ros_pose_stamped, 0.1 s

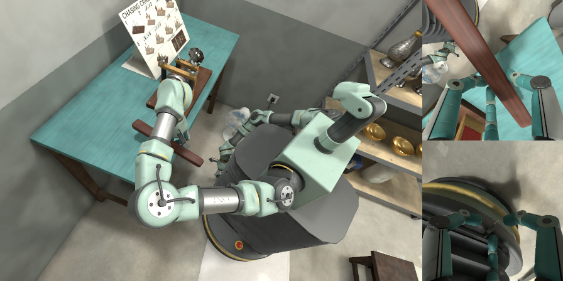R 284 -60 247, -25 7 -97, -10 -99 -4, 41, tips 0 -29 133, 25 14 132, -24 14 133. L 408 303 883, 0 0 -100, -22 98 0, 27, tips 0 33 147, 11 -11 142, -11 -11 143. Base. Camera 117 571 1522, 27 -50 -83, -71 -68 18
right_pose: {position: {x: 0.2836, y: -0.0596, z: 0.2473}, orientation: {x: -0.990, y: 0.045, z: 0.127, w: 0.027}}
right_gripper: {position: 0.0408}
right_thumb: {thumb_x: 0.0000, thumb_y: -0.0289, thumb_z: 0.1329}
right_index: {index_x: 0.0246, index_y: 0.0140, index_z: 0.1322}
right_middle: {middle_x: -0.0242, middle_y: 0.0141, middle_z: 0.1326}
left_pose: {position: {x: 0.4078, y: 0.3030, z: 0.8829}, orientation: {x: 0.109, y: -0.994, z: 0.000, w: 0.002}}
left_gripper: {position: 0.0267}
left_thumb: {thumb_x: 0.0000, thumb_y: 0.0331, thumb_z: 0.1466}
left_index: {index_x: 0.0112, index_y: -0.0106, index_z: 0.1419}
left_middle: {middle_x: -0.0111, middle_y: -0.0108, middle_z: 0.1426}
base: {forward: 0.0000, left: 0.0000, turn_left: 0.000}

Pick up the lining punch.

right_pose: {position: {x: 0.2836, y: -0.0596, z: 0.2474}, orientation: {x: -0.990, y: 0.045, z: 0.127, w: 0.027}}
right_gripper: {position: 0.0329}
right_thumb: {thumb_x: 0.0000, thumb_y: -0.0229, thumb_z: 0.1329}
right_index: {index_x: 0.0206, index_y: 0.0120, index_z: 0.1322}
right_middle: {middle_x: -0.0202, middle_y: 0.0111, middle_z: 0.1326}
left_pose: {position: {x: 0.4078, y: 0.3029, z: 0.8836}, orientation: {x: 0.109, y: -0.994, z: -0.001, w: 0.000}}
left_gripper: {position: 0.0115}
left_thumb: {thumb_x: 0.0000, thumb_y: 0.0022, thumb_z: 0.1318}
left_index: {index_x: 0.0150, index_y: 0.0075, index_z: 0.1382}
left_middle: {middle_x: -0.0129, middle_y: 0.0088, middle_z: 0.1376}
base: {forward: 0.0001, left: 0.0000, turn_left: 0.000}
